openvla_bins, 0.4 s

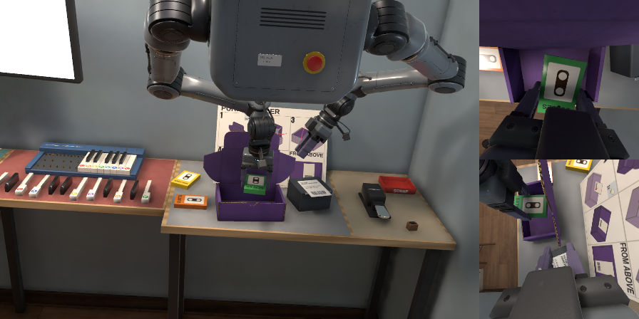R 208 -27 1651, -59 76 29, -10 -42 90, 29. L 52 80 1587, -6 85 53, 99 11 -5, 68. Base. Camera 835, 8 -91 -41

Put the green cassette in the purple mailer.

128 128 128 128 128 128 80 150 131 141 132 97 114 152 128 128 128
